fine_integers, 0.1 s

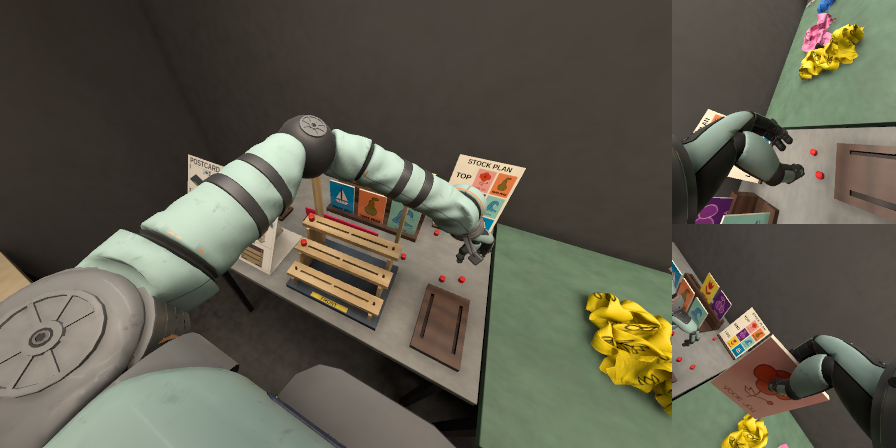R 451 -330 499, 16 5 -99, 95 25 17, 3, tips 13 31 105, 21 46 106, 6 47 106. L 514 -88 203, 0 0 -100, -73 69 0, 30, tips 13 -18 105, 20 -60 105, 5 -61 105. Base. Head 28 44. Camera 89 36 662, 60 34 -73, 47 -88 -2
45060,-33001,49946,18515,24052,2054,309,1313,3058,10484,2062,4583,10597,587,4670,10555,51415,-8780,20273,12384,-28830,0,2964,1268,-1822,10453,2039,-6024,10499,533,-6068,10514,0,0,0,4889,7722

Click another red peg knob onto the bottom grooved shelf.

45069,-33016,49955,18511,24054,2038,0,1357,3488,10373,2004,4353,10522,567,4489,10482,53731,-8298,15811,13292,-28513,-32,2971,1284,-1834,10456,2036,-6029,10497,530,-6073,10511,4,-4,0,4874,7721
